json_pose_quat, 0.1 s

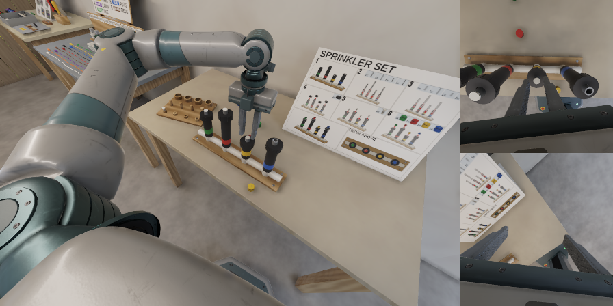R 604 -347 418, 0 0 -100, -83 -55 0, 128. L 530 186 167, 0 0 -100, 0 -100 0, 32. Base. Camera 124 36 574, 56 31 -77, 48 -88 0
{"right": {"position": [0.604, -0.347, 0.418], "rotation": [0.000, -0.881, 0.472, -0.001], "gripper": 0.128}, "left": {"position": [0.530, 0.186, 0.167], "rotation": [0.000, -1.000, 0.000, 0.001], "gripper": 0.032}, "base": [0.000, 0.000, 0.000]}

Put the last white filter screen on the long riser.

{"right": {"position": [0.603, -0.347, 0.418]}, "left": {"position": [0.532, 0.199, 0.217], "gripper": 0.035}}
